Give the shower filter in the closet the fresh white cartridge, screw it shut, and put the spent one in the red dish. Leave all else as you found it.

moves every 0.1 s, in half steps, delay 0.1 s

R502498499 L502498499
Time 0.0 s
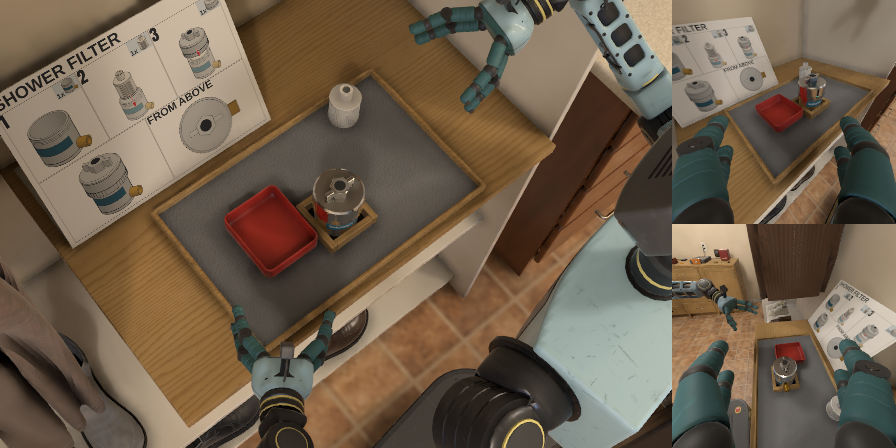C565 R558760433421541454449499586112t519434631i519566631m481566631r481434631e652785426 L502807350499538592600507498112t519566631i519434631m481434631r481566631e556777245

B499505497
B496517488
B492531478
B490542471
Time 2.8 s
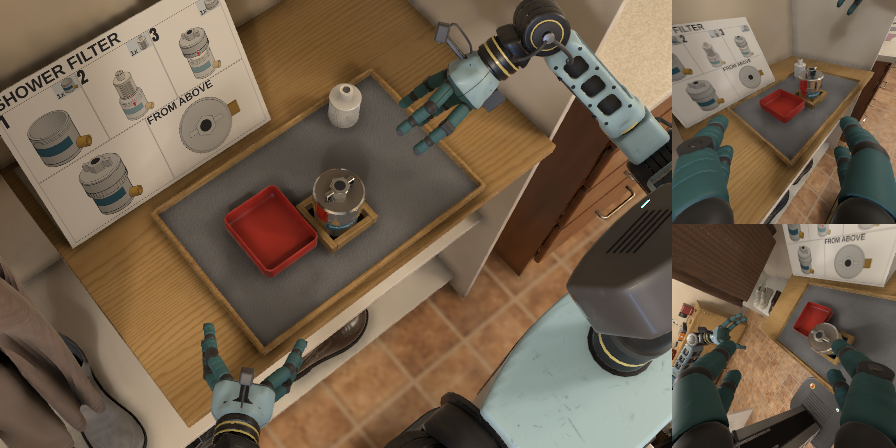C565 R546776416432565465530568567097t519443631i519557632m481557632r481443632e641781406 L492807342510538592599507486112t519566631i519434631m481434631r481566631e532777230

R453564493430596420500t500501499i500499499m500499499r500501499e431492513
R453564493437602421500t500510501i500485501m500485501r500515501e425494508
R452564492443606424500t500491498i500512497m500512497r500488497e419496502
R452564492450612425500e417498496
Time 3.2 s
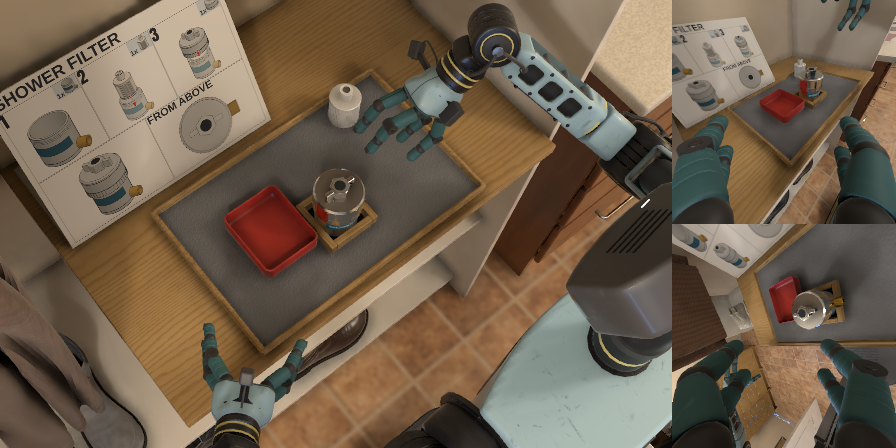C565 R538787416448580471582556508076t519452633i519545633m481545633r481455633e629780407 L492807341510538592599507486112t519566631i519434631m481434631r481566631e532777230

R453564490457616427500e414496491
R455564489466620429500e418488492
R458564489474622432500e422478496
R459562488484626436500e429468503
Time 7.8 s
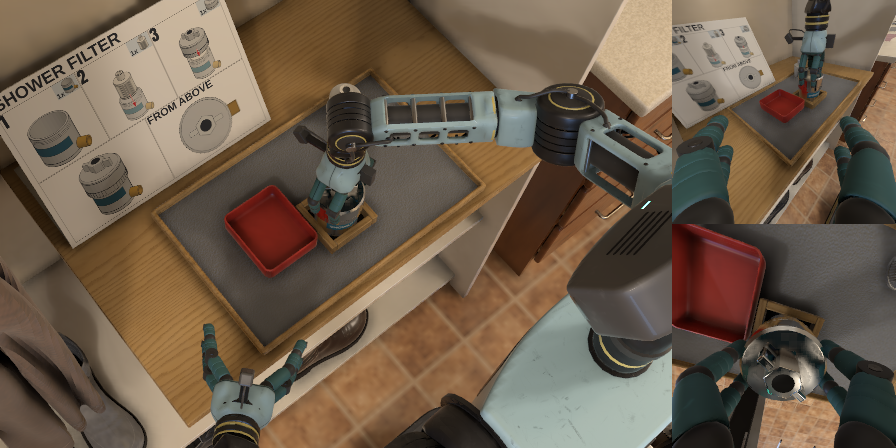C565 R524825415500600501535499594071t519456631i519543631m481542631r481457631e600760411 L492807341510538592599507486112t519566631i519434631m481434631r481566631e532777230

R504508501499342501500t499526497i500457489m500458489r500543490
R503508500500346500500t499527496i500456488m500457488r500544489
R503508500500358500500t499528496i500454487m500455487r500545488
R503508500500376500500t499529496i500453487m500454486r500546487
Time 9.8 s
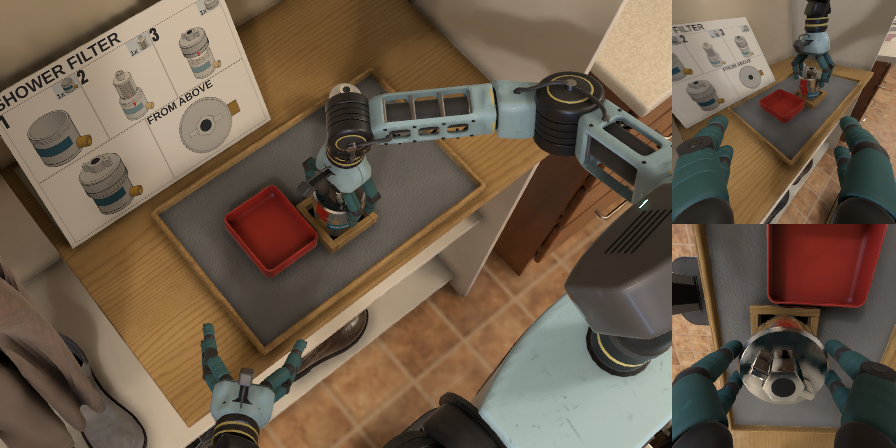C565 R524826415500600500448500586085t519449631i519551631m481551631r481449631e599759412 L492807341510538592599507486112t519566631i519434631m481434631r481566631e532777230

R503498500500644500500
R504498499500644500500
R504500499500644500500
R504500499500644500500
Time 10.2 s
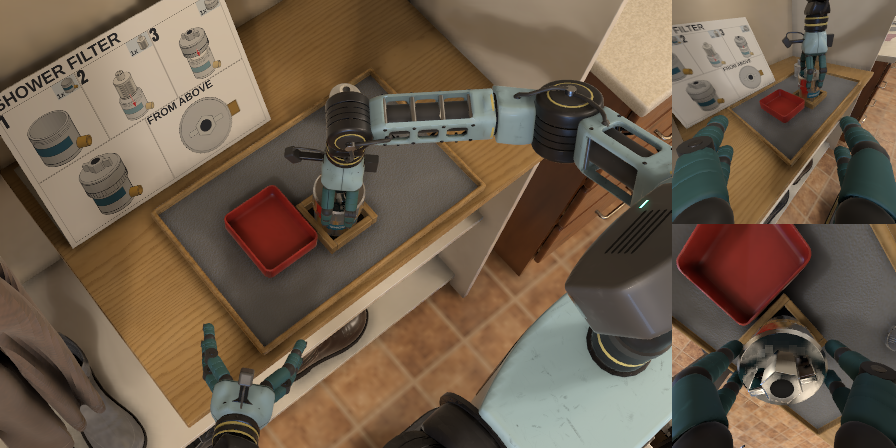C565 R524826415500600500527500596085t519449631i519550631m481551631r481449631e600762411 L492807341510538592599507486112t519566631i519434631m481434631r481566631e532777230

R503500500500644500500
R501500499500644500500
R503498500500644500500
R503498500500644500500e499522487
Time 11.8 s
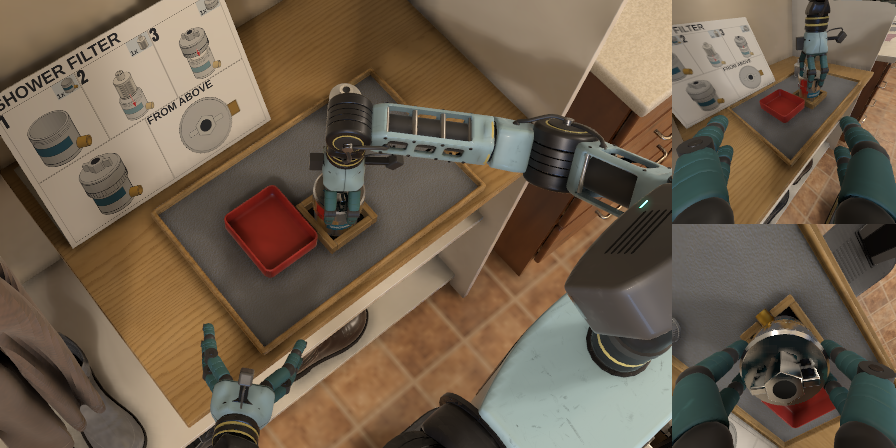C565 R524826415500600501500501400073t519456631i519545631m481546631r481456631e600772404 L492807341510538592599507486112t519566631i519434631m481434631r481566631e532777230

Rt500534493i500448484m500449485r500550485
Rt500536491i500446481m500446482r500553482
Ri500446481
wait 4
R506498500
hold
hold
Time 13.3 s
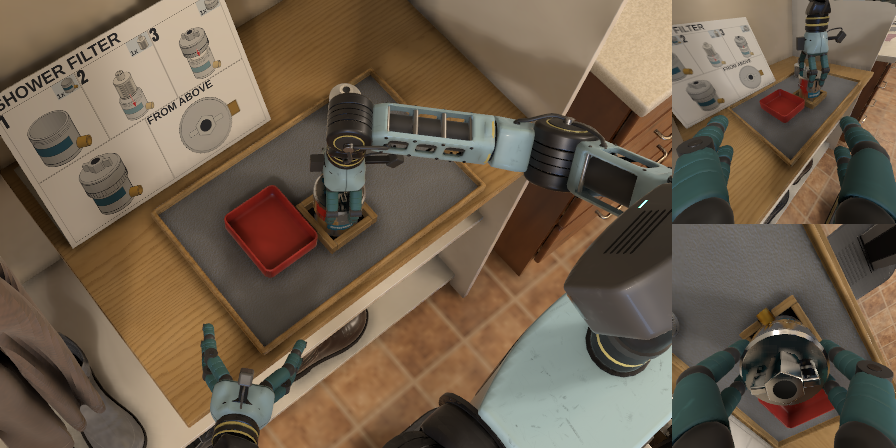C565 R524826415500600500520500402069t520458630i519543631m481544631r481458631e600771405 L492807341510538592599507486112t519566631i519434631m481434631r481566631e532777230

R503498500501354499500
R503498500500348500500
R503498500500346500500
R501498499501344501500e499484510
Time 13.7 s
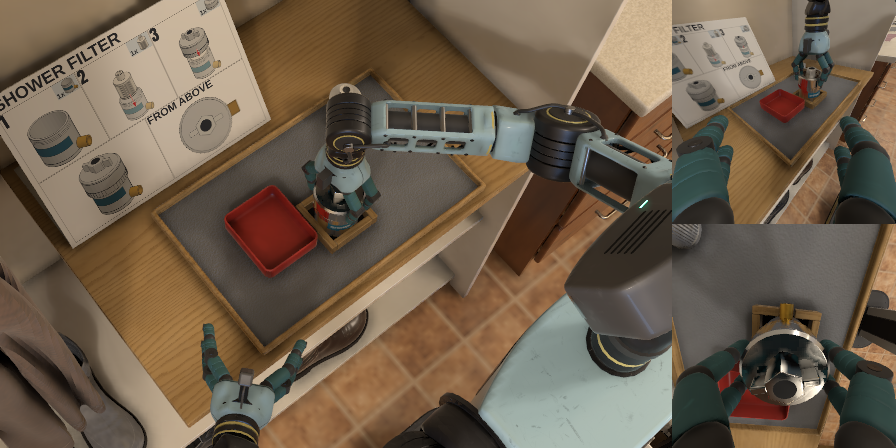C565 R524826415500600500585500448069t520458630i519543631m481544631r481458631e600767408 L492807341510538592599507486112t519566631i519434631m481434631r481566631e532777230

R501498499501344501500
R501498499501344501500
R501498499500346500500
R501498499500346500500
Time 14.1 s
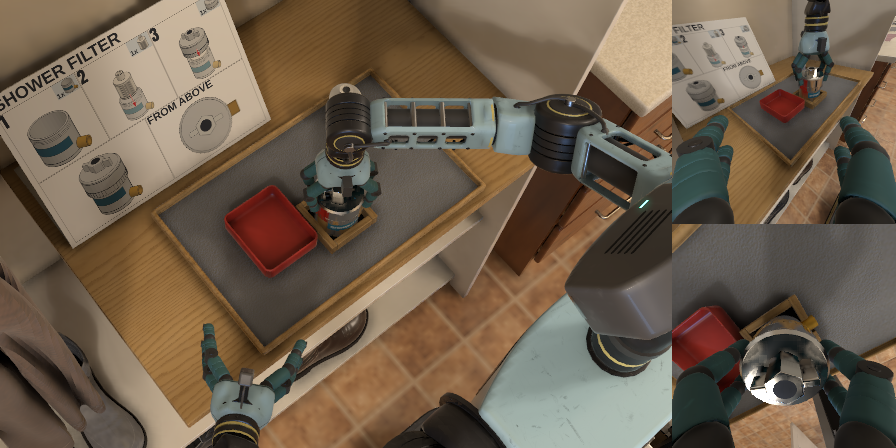C565 R524826415500600500597500523069t520459630i519543631m481544631r481458631e600765409 L492807341510538592599507486112t519566631i519434631m481434631r481566631e532777230

R503498497501346501500
R503498497500344503500
R503498497501344501500
R503498497500344500500
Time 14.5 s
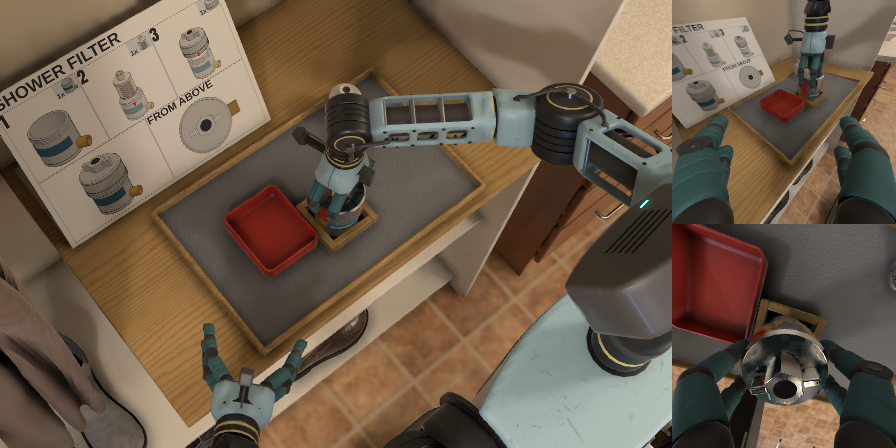C565 R524826414500600500534500594069t520459630i519543631m481544631r481458631e600760411 L492807341510538592599507486112t519566631i519434631m481434631r481566631e532777230

R503498497500346500500e499490504
R503498497499348501500
R503498497499360501500
R503498497499376501500
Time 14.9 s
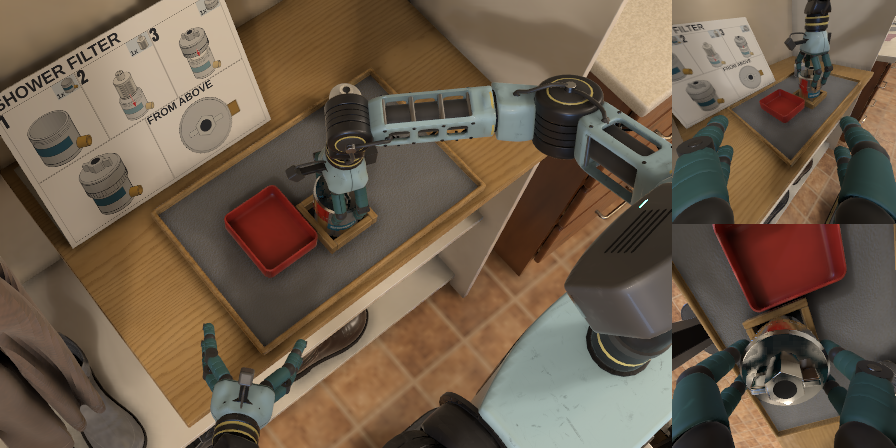C565 R524826414500600500449500586069t520459630i519543631m481544631r481458631e600758412 L492807341510538592599507486112t519566631i519434631m481434631r481566631e532777230

R503498497500402500500
R503498497500428500500t499526496i501457489m501458490r501541490
R503498497500458500500t500509499i500485499m500485499r500515499
Rt500499500i500501500m500501500r500499500
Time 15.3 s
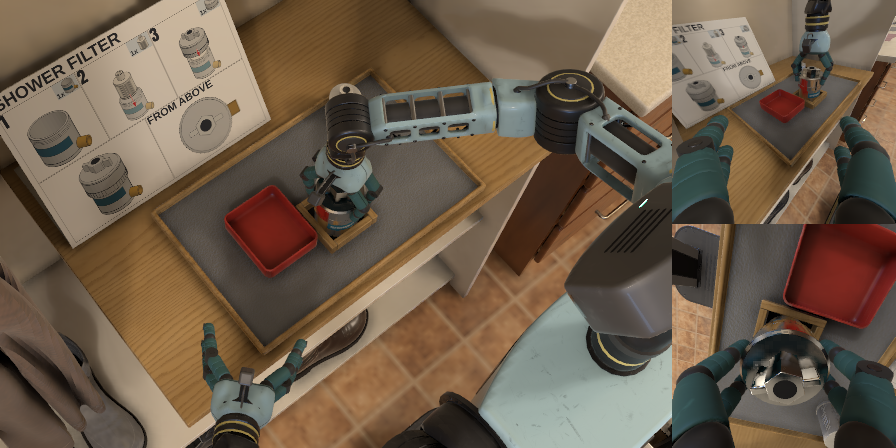C565 R524826414500600501412500547069t520458630i519544631m481544631r481458631e599757413 L492807342510538592599507486112t519566631i519434631m481434631r481566631e532777230

Rt500497500i500503500m500503500r500497500
R503498497499498501500t500495500i500504500m500504500r500495500
Rt499491500i500507500m500507500r500492500
Ri500507500m500508500
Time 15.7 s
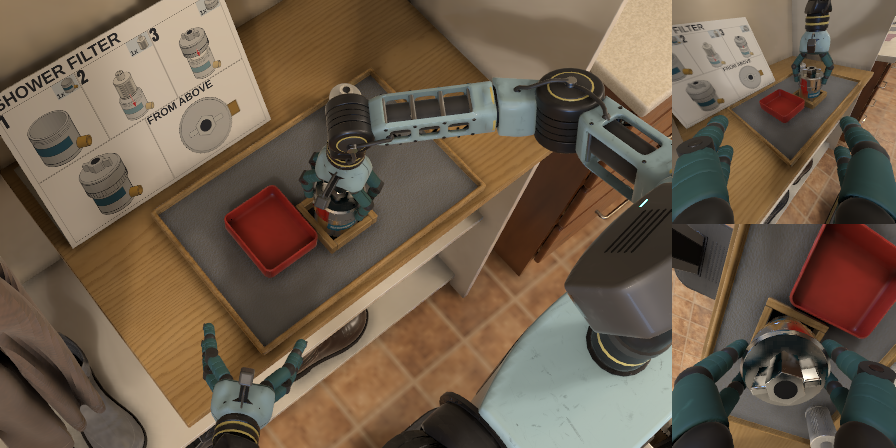C565 R524826414500600500409500542075t520455630i519547631m481548631r481455631e599757413 L492807341510538592599507486112t519566631i519434631m481434631r481566631e532777230

R503500500t499496501i500503500m500505500r500496500
R503500500500506500500i500499500m500499500r500499500
R503500500500534500500i500498500
R503498500500568500500t500501500
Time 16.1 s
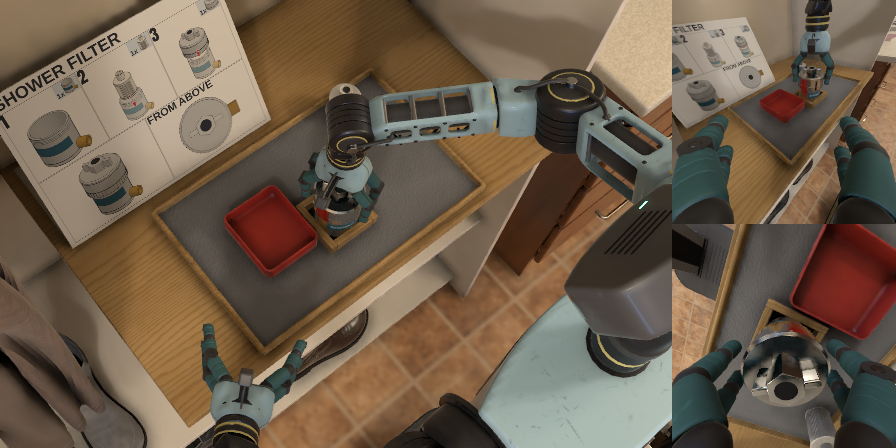C565 R524826414500600500410500544087t519449631i519552631m481553631r481449631e600757413 L492807341510538592599507486112t519566631i519434631m481434631r481566631e532777230

R503498500500602500500
R503498500500624500500
R503500500500636500500
R503500500500640500500e500518492
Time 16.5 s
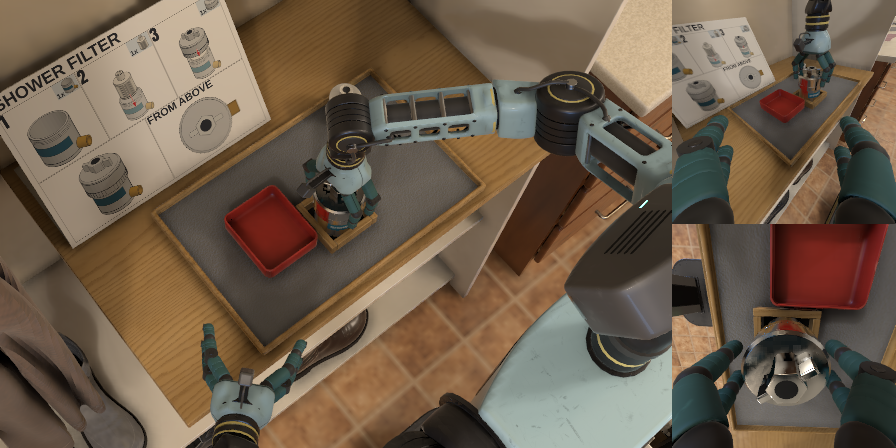C565 R524826414500600500448500586085t519449631i519551631m481551631r481449631e600758412 L492807341510538592599507486112t519566631i519434631m481434631r481566631e532777230

R503498500500642500500
R503500500500644500500
R503498500500644500500
R503500500500644500500
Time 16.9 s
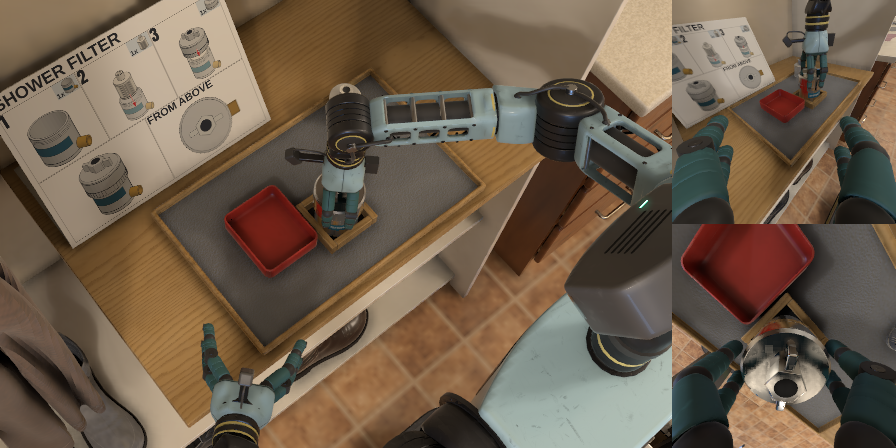C565 R524826414500600500527500596085t519449631i519551631m481551631r481449631e600761411 L492807341510538592599507486112t519566631i519434631m481434631r481566631e532777230

R503498500500644500500
R503500500500644500500
R503498500500644500500e501522487
R503498500500644500500
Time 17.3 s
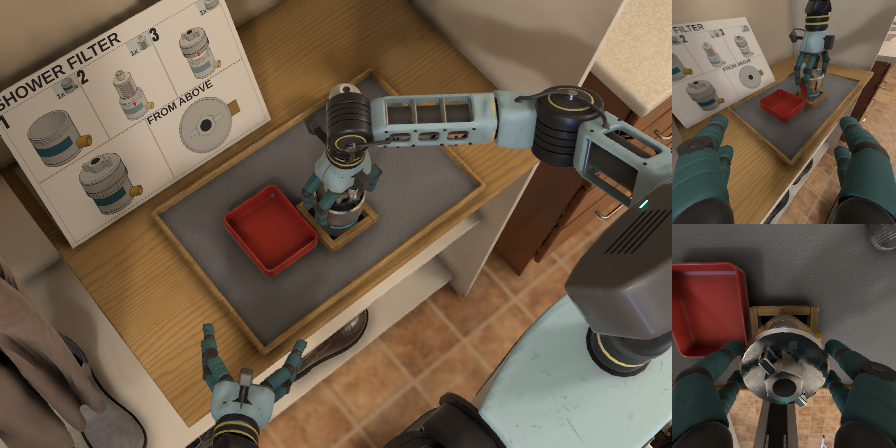C565 R524826414500600500589500545085t519449631i519551631m481551631r481449631e600764410 L492807341510538592599507486112t519566631i519434631m481434631r481566631e532777230

R503500500500644500500
R503500500501644499500
R503500500501644499500
R503498500500644500500
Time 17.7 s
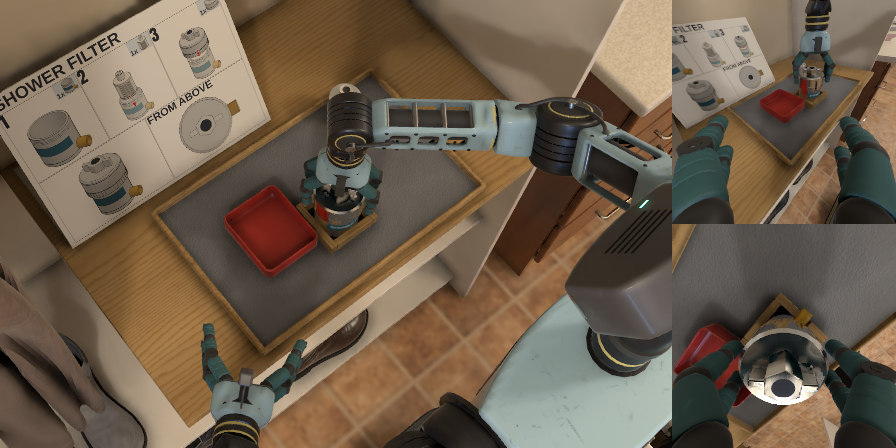C565 R524826414500600500594500465085t519449631i519551631m481551631r481449631e600767408 L492807341510538592599507486112t519566631i519434631m481434631r481566631e532777230

R501500499500644500500
R503498500500640500500
R503500500500628500500e496522482
R503498500500610500500t500506500i500494500m500494500r500506500
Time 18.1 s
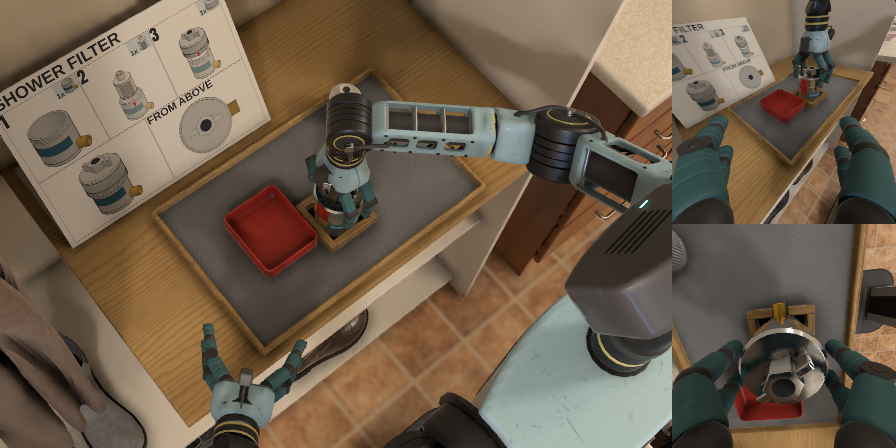C565 R524826414500600500539500408085t519449631i519551631m481551631r481449631e600770406 L492807341510538592599507486112t519566631i519434631m481434631r481566631e532777230

R503500500500574500500t500512500i500487500m500488500r500512500
Rm500488500r500512500
Rt500503500i500495500m500495500r500505500
Rt500516499i500475498m500475498r500524498
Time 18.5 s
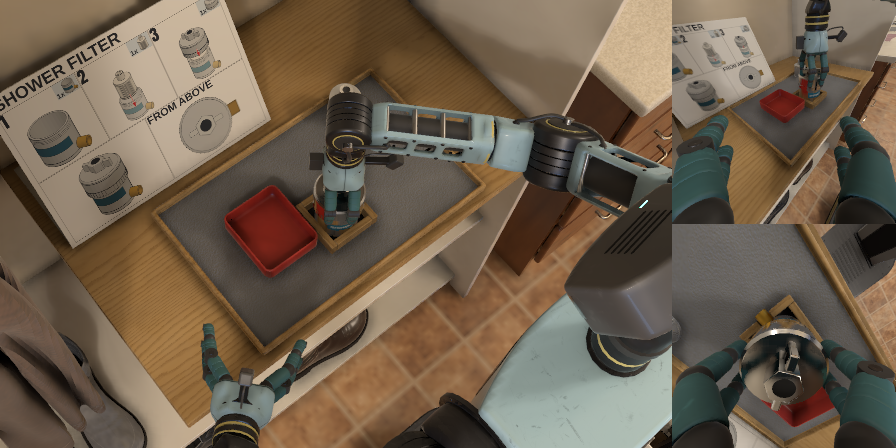C565 R524826414500600500499500400073t519455631i519545631m481545631r481455631e600772404 L492807341510538592599507486112t519566631i519434631m481434631r481566631e532777230

Rt500529495i500455489m500455489r500544490
Rt500536492i500446483m500447483r500552484
Rr500552483
Ri500447482
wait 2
R503498500500470500500
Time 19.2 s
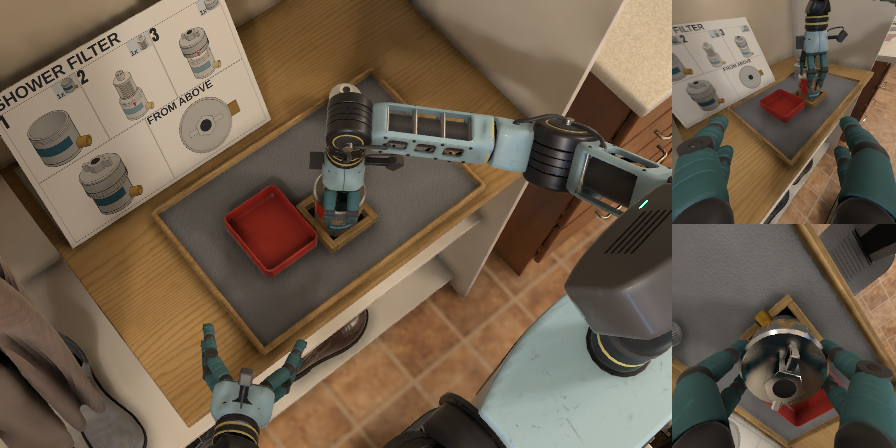C565 R524826414500600500499500400070t519458631i519543631m481543631r481457631e600772404 L492807341510538592599507486112t519566631i519434631m481434631r481566631e532777230

R503498500500436500500
R503498500500396500500
R503498500500370500500
R503498500501354501500
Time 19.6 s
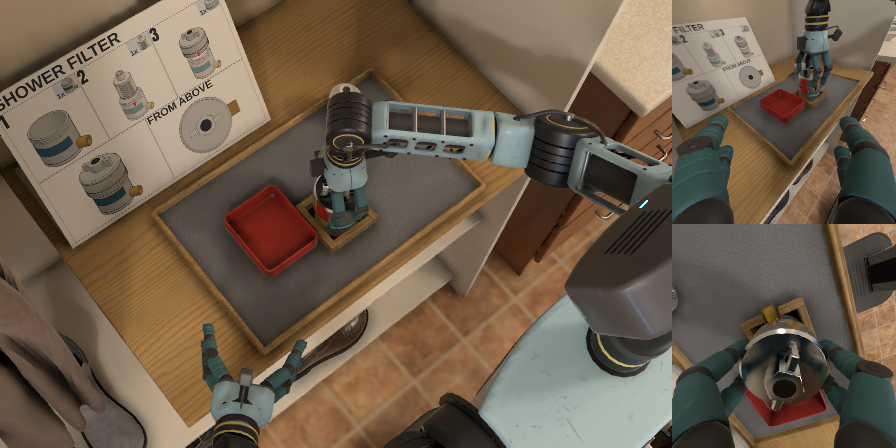C565 R524826414500600500546500411069t519458631i519543631m481543631r481457631e600770406 L492807341510538592599507486112t519566631i519434631m481434631r481566631e532777230

R503498500501348501500
R503498500501346501500
R501498499501344501500e499484510
R501498499501344501500
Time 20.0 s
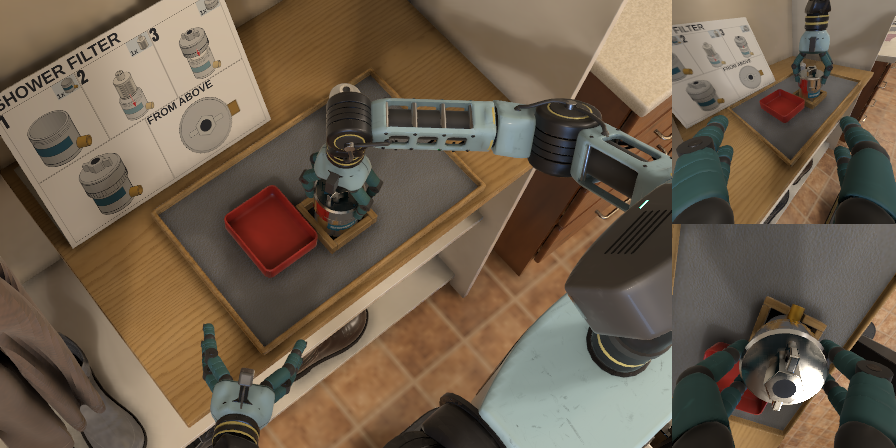C565 R524825414500600500598500478069t520458631i519544631m481543631r481457631e600766409 L492807341510538592599507486112t519566631i519434631m481434631r481566631e532777230

R501498499501344501500
R501498499501346501500
R501498499501346501500
R501498499500346500500
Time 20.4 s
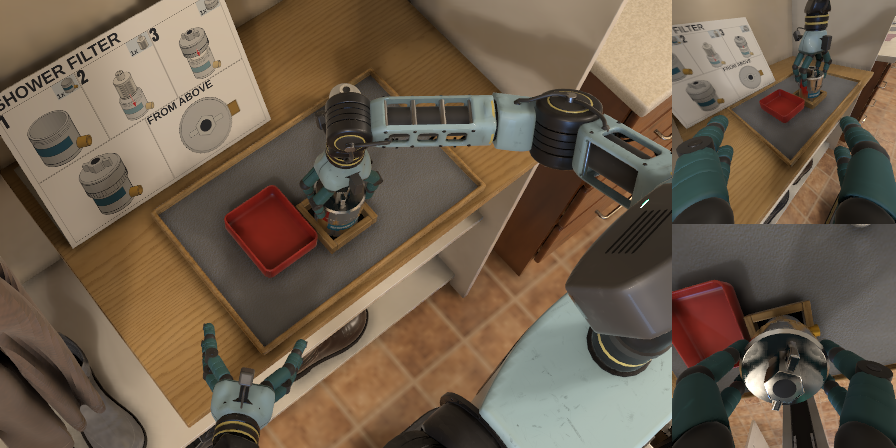C565 R524825414500600500585499553070t520458631i519544631m481543631r481457631e600764410 L492807341510538592599507486112t519566631i519434631m481434631r481566631e532777230

R501498499500344500500
R501500499499344501500
R501498499499344501500
R501498499499346501500
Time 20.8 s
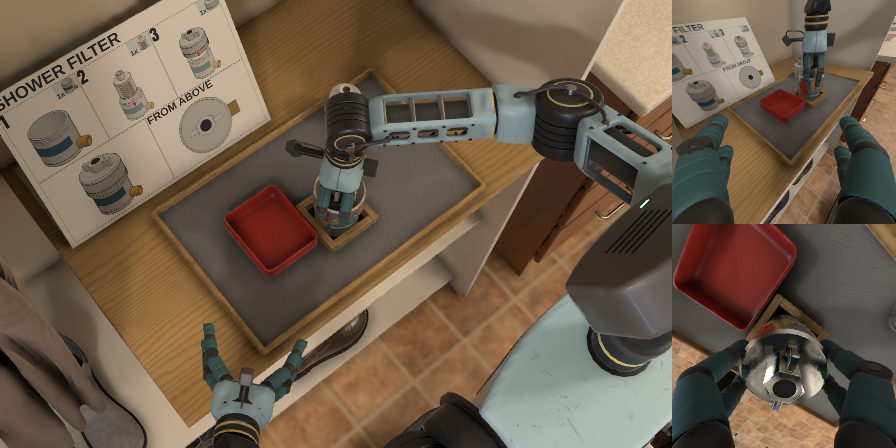C565 R524825414500600500501500600069t520458631i519544631m481543631r481457631e599759412 L492807341510538592599507486112t519566631i519434631m481434631r481566631e532777230

R500498497499348501500e497490503
R500498497499360501500
R500496497499376501500
R501496496500402500500
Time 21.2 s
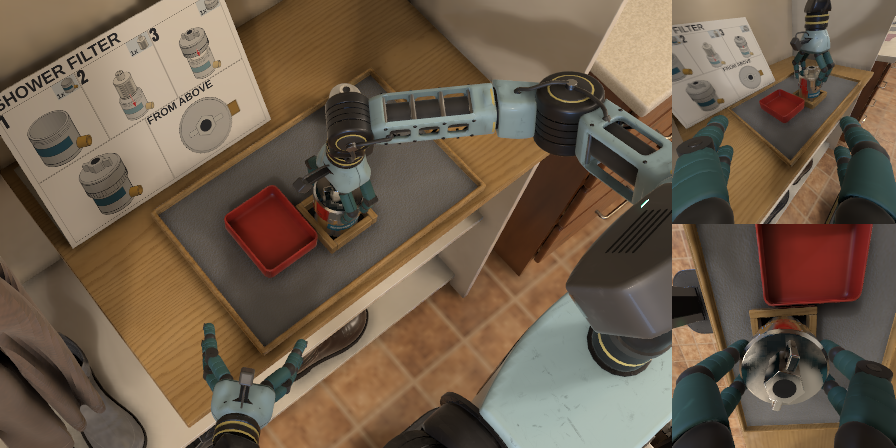C565 R524825415500600500428500569069t519458631i519544631m481543631r481457631e599757413 L492807342510538592599507486112t519566631i519434631m481434631r481566631e532777230

R501492496500428500500
R501486496500458500500
R501476499499480501500
R501462499
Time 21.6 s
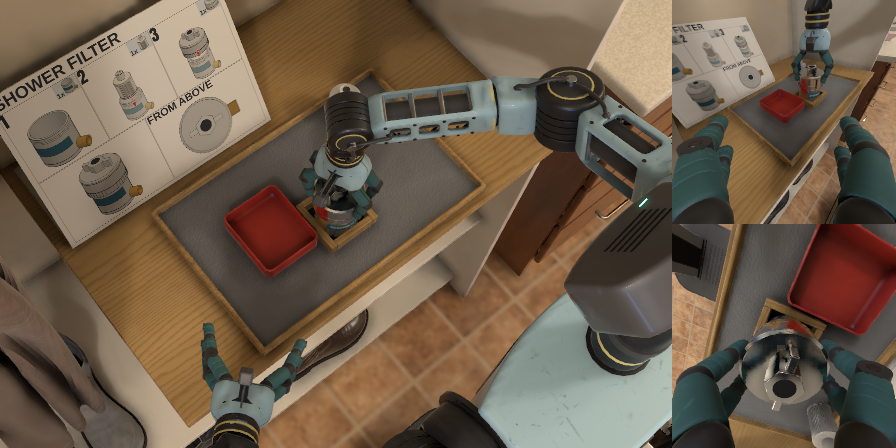C565 R524824414500600501410500544069t519458630i519544631m481543631r481457631e599756413 L492807342510538592599507486112t519566631i519434631m481434631r481566631e532777230

R501450499
R503452500
R503462500
R503476500
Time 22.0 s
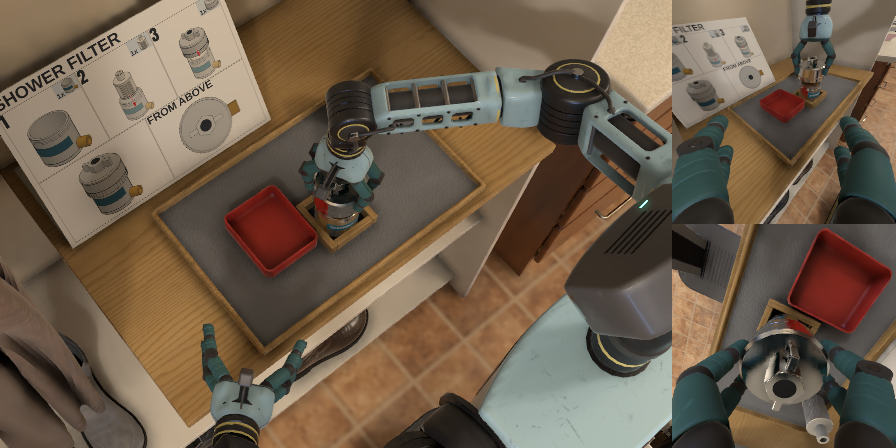C565 R523816414500600500409500542069t519458630i519544631m481543631r481457631e600753415 L492807341510538592599507486112t519566631i519434631m481434631r481566631e532777230

hold
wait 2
Rt499534493i501447482m501448483r501551483
Ri501447482m501448483r501551483
R509494503500506500500i501447482m501448483r501551483
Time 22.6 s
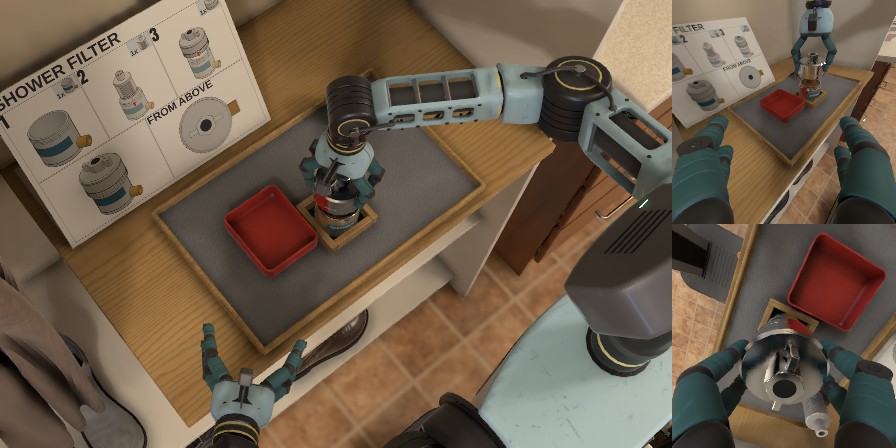C565 R523815414500600500410500543069t519458631i519544631m481543631r481457631e600752415 L492807341510538592599507486112t519566631i519434631m481434631r481566631e532777230

R516486507500516500500i501447482m501448483r501551483
R540482520500536500500i501447482m501448483r501551483
R571486536500560500500i501447482m501448483r501551483
R601494552500584500500i501447482m501448482r501551483
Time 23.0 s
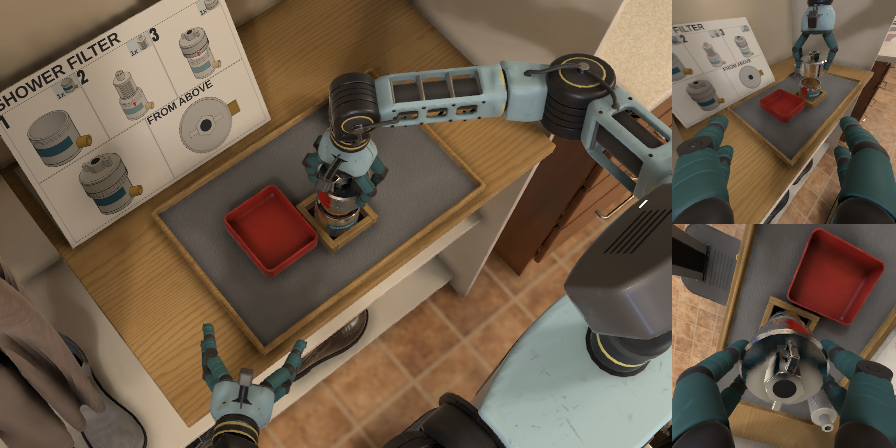C565 R527813416500600500415500553069t519458631i519544631m481543631r481457631e605752418 L491807341510538592599507486112t519566631i519434631m481434631r481566631e532777230

R619504562500600500500i501447482m501448482r501551483
R619518562499610499500i501447482m501448483r501551483
R606534557499616499500i501447482m502448483r502551483
R582556542499616499500i502447482m502448483r502551483
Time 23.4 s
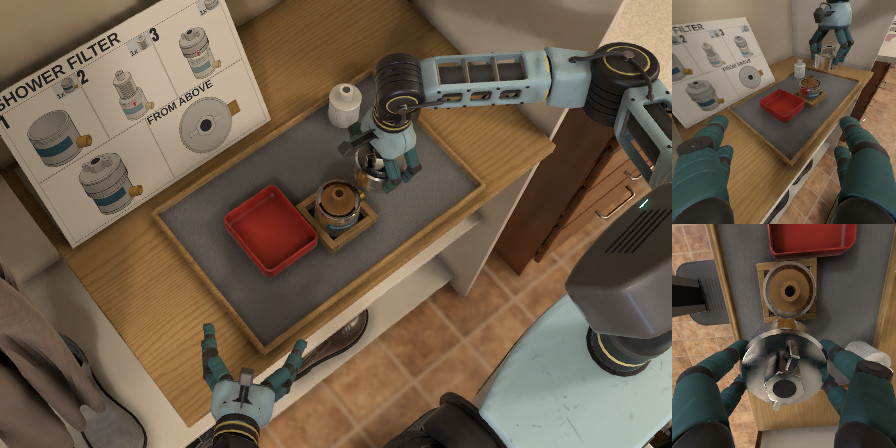C565 R545814426499600500457500590069t519458631i519544631m481543631r481457631e623753422 L492807341510538592599507486112t519566631i519434631m481434631r481566631e532777230

R552576527499616499500i502447482m502448482r502551483
R527590513500608500500i502447482m502448482r502551483
R511592503501594499500i502447482m502448482r502551483
R506584500501570499500i502447482m502448483r502551483
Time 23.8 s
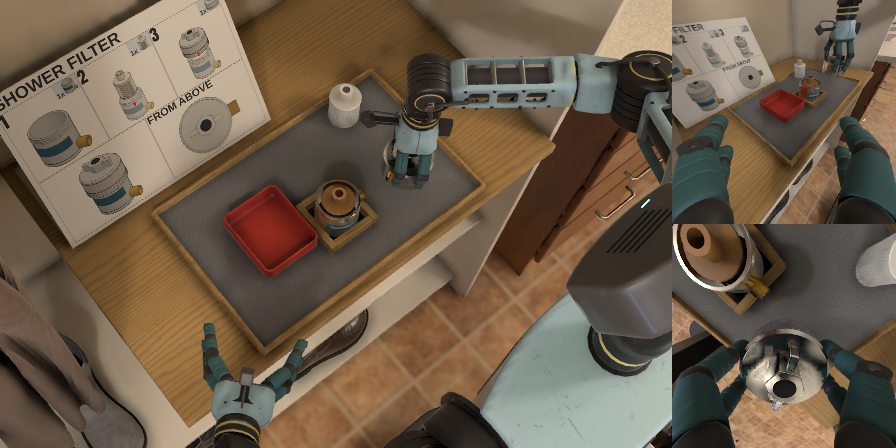C565 R553827431500600500521500598069t519458631i519544631m481543631r481457631e628759420 L492807341510538592599507486112t519566631i519434631m481434631r481566631e532777230

R501570499500544500500i502447482m502448483r502551483
R501554499501524501500i502447482m502448482r502551483
R501536499i502447482m502448482r502551483
R501522499t499518498i501471496m501472496r501528496
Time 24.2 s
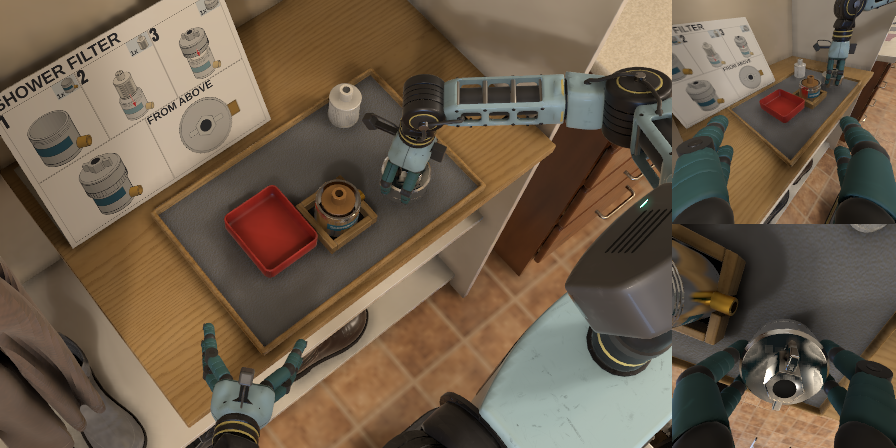C565 R553839431500600500545500589069t519458631i519544631m481543631r481457631e626764418 L492807341510538592599507486112t519566631i519434631m481434631r481566631e532777230

Rt500501500i500501500m500500501r500501500
Rt500498500i500502500m500502500r500498500
Rt500496500i500504500m500504500r500496500
Rt500492500i500506500m500506500r500493500
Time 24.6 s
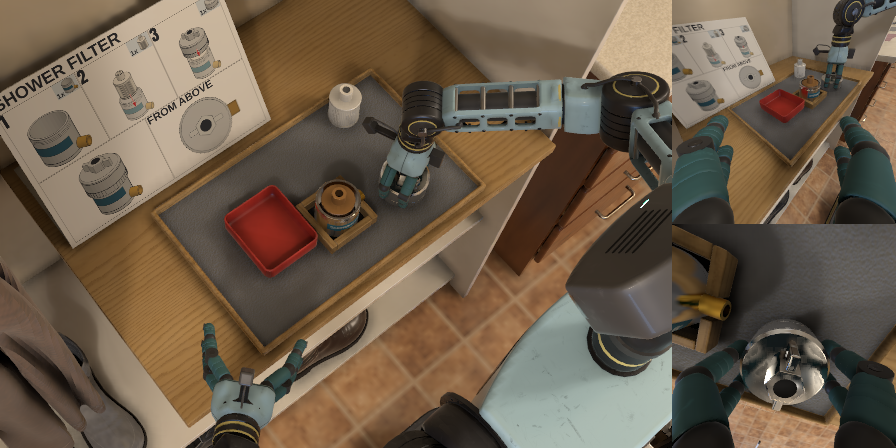C565 R553841431500600500546500589075t519456630i519546631m481546631r481455631e626764418 L492807341510538592599507486112t519566631i519434631m481434631r481566631e532777230

Rt499492500i500506500m500507500r500492500
Rt499495501i500503500m500504500r500496500
Rt499499501m500501500
Ri500499500
